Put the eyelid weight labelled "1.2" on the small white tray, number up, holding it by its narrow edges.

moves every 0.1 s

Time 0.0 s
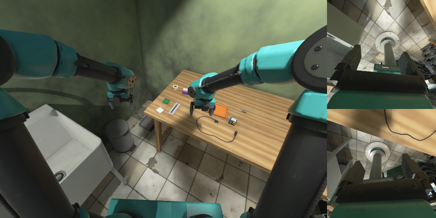C546 R551631369500600499600500497094 L446618369501600500600499498094

R500500500500500500460
R498502504501501500460
R494504509502501500460
R489507516503502499460
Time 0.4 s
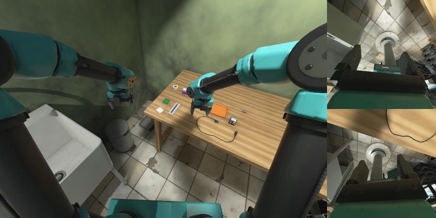C546 R549632371500600501600500496068 L446618369501600500600499498094

R485510522504503499460
R481514528504503499460
R477516534505504500500
R474518537505504500500
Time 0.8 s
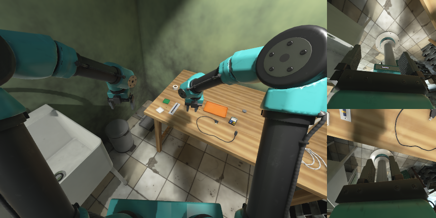C546 R540639385502600508600499490032 L446618369501600500600499498094

R474519539505504499500
R474519539505503499500
R474518538505503499500
R474518538505504499500
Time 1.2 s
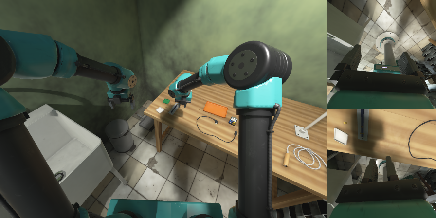C546 R528647401504599514599498485024 L446618369501600500600499498094

R473518539505504500500
R474518539505504500500
R474518539505503499500
R474519538505503499500
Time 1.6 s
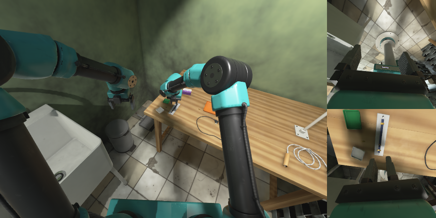C546 R516655418506598520598498479024 L446618369501600500600499498094

R474521538505504499500
R477523534505504499500
R481525529506503499500
R487525522506503500500
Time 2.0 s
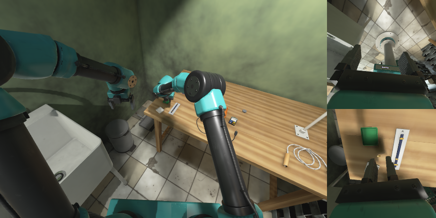C546 R506666432508596527597499474024 L446618369501600500600499498094

R492523515505504500500
R495517509504503499500
R497511505504502499500
R499505502
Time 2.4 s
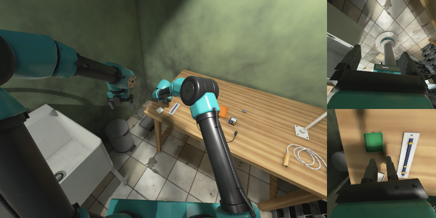C546 R505673435511594532595500470024 L446618369501600500600499498094

hold
hold
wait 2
R500500501500501500500
hold
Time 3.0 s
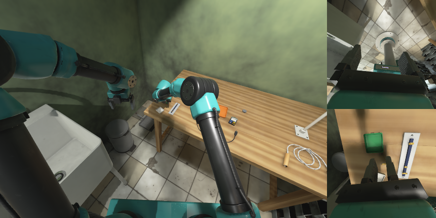C546 R504673436511594533595500469024 L446618369501600500600499498094

R500501500
hold
hold
R500500500500500500497
